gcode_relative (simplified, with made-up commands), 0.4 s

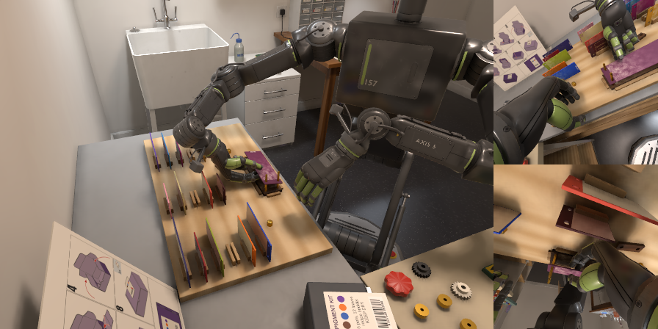R 394 -258 67, -53 83 -16, -8 -24 -97, 13, tips 15 33 124, 24 61 125, 6 61 125, -10 40 63, -22 40 56. L 430 -89 88, -9 -11 -99, -80 61 0, 35, tips 15 -22 125, 21 -71 125, 4 -72 126, -12 -73 122, -27 -75 109. Base. Camera 1046 66 618, -71 -39 -59, -48 88 0

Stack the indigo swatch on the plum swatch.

T1 G91 G1 X-3.7 Y-8.6 Z-0.3 A-0.3 B-0.4 C0.0 S12.7
T1 M100 (ring) 0.1 0.1 2.4
T1 M100 (little) -0.3 0.5 1.0
T2 G91 G1 X0.0 Y0.0 Z0.0 A0.0 B0.0 C0.0 S35.1
